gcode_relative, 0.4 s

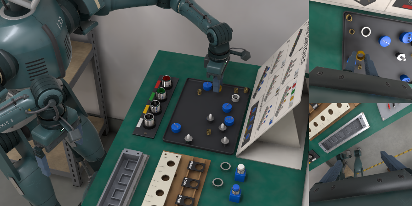R 379 -243 240, 0 0 -100, 0 -100 0, 110. L 477 376 50, 1 1 -100, 21 -98 0, 24. Base. Camera 1076 -783 1195, -44 58 -68, 82 57 -4

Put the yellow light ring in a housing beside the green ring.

T2 G91 G1 X-37.4 Y-49.4 Z21.2 A0.0 B0.0 C0.0 S22.2
